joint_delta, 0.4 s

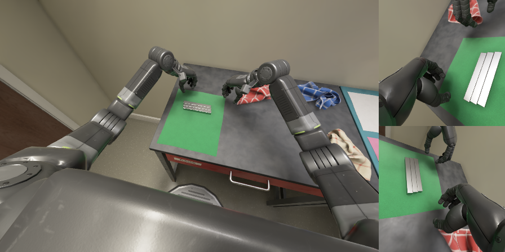R joints 50 19 -42 83 55 -75 -15, 549 -58 915, 0 0 -100, 59 81 0, 37, tips 15 21 124, 21 73 126, 4 73 126, -13 74 122, -28 75 109. L joints 44 23 -30 83 47 -75 -12, 576 150 904, 0 0 -100, -79 62 -1, 38, tips 15 -21 124, 21 -73 125, 4 -75 125, -13 -73 122, -28 -76 109. Torso joints 333. Base. Head 14 58. Camera 68 17 1409, 50 13 -86, 24 -97 0

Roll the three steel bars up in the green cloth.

R547429489329553543345501t500500500i500500500m500500500r500500500l500500500 L553495503355636505250500t500501500i499500500m500502500r500499500l500500500 B500500500
